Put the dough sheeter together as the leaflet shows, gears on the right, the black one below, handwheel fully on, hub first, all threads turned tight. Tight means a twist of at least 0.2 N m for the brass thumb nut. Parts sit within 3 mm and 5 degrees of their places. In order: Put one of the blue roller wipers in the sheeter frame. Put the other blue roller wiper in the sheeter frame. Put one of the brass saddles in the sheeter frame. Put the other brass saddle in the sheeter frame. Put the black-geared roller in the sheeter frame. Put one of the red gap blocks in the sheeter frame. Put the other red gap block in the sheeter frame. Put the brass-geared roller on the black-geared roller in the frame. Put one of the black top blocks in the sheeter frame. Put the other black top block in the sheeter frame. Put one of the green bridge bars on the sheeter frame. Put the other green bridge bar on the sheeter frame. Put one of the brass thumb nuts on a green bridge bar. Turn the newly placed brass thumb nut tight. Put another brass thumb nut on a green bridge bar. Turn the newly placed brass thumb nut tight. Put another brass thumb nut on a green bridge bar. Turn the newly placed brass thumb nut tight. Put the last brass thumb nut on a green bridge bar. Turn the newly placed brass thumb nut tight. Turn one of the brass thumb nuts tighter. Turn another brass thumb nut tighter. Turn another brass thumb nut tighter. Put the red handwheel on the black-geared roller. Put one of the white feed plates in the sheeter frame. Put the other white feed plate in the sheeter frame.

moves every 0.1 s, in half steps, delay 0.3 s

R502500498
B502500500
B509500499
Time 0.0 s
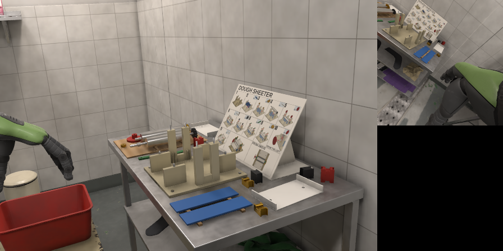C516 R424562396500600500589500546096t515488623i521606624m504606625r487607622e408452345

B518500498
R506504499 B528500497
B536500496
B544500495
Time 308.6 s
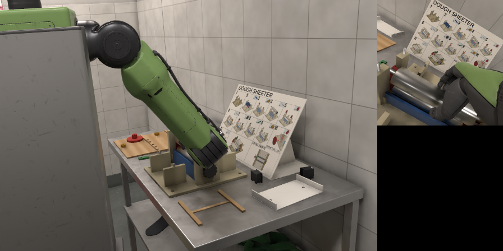C516 R498599542495599511590500543051t515514624i521579625m504580625r487580622e508573461

R500456502e500456502
R500458502e500456502
R500458502e500456500
R500460502e500456500
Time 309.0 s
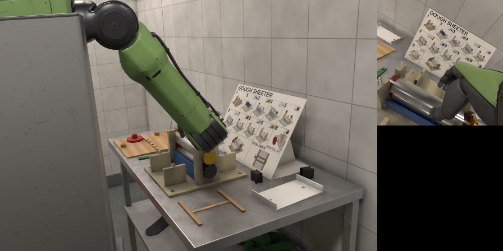C516 R497588542495599511590499543051t515514624i521579625m504580625r487580622e508563462

R500466502e499458496
R500478502e499468496
hold
hold
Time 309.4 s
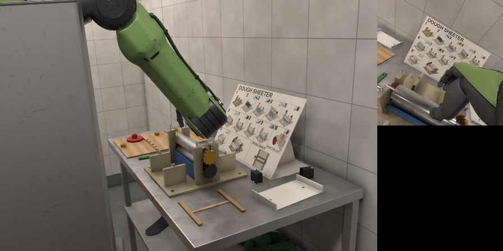C516 R497579542495599511590500543051t515514624i521579625m504580625r487580622e508553461

R500502502
hold
hold
B500500498
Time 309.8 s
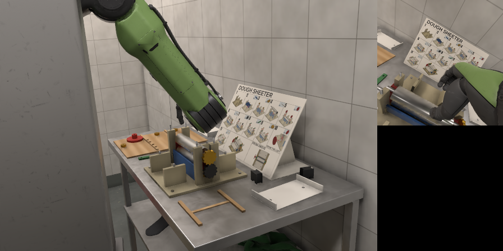C516 R498578542495599511590500543051t515514624i521579625m504580625r487580622e508551461

B500500489
B500500472
B500500455
R502502500 B500500443
R502502500 B500500436
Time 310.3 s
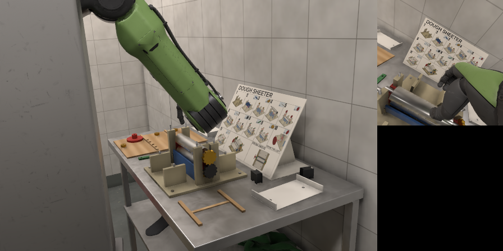C516 R500578540495599511591500541051t515514624i521579625m504580625r487580622e510551458

B500500434
B500500437
B500500446
B501500458
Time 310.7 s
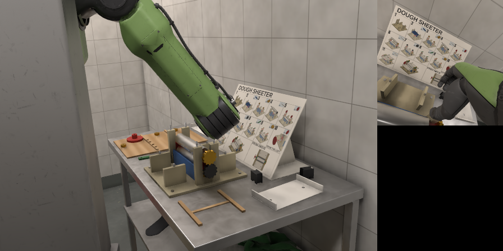C516 R519578526497599511596500527051t515514624i521579625m504580625r487580622e514551445

B500500474
B500500489
R493502508
hold
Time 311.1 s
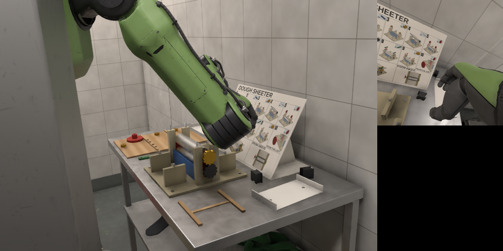C516 R535578509499599512599500510051t515514624i521579625m504580625r487580622e517551430

hold
hold
hold
R495506507t500501500m500499500r500499500
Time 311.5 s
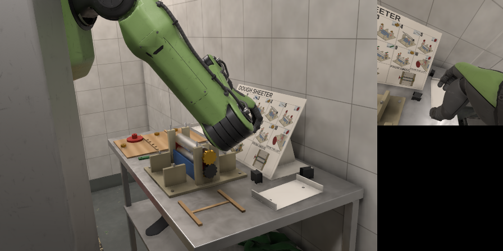C516 R537577507499599512600500508051t515514624i521579625m504580625r487580622e517551428

R506516517498494498500t500504500i500498500r500498500
R517528531493488497500t501512499i500494500m500497500
R532542542489484498500t500504500i500498500m500499500
R539550549489480498500t501511498i500493499m500495499
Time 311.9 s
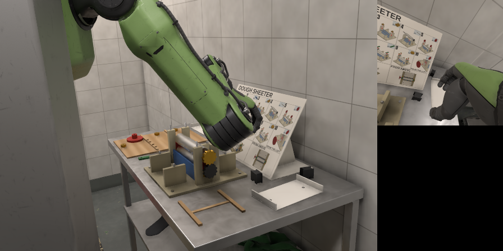C516 R537578507499599512600500509051t515514624i521579625m504580625r487580622e517551429

R538550545491478496500t499495500i500502500m500499500
R530542536493480497500
R522532526493486497500
R514524519495490497500i500501500m500501500
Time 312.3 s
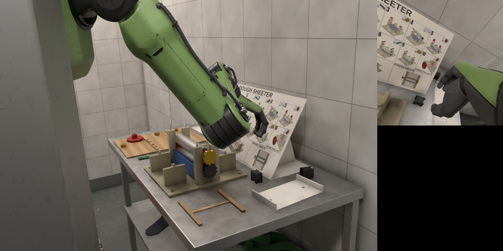C516 R546587515499600504597500522036t516524623i521573625m504576625r487578622e516552435

R505514513
hold
hold
hold
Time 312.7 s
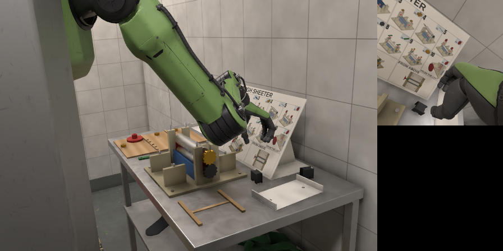C516 R551593519500600500595500532045t515517624i521577625m504576625r487578622e516552438

hold
R495504505
R493504506500500500500
R491504506
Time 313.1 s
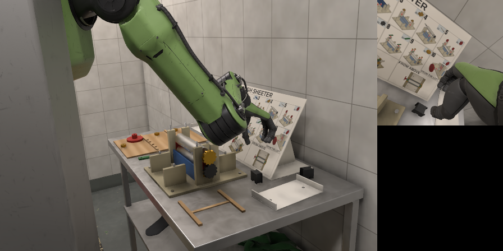C516 R551593520500600500595500532045t515517624i521577625m504577625r487578622e516552438

hold
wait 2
R495510507
R495522507e498518502
R495536505e500536500
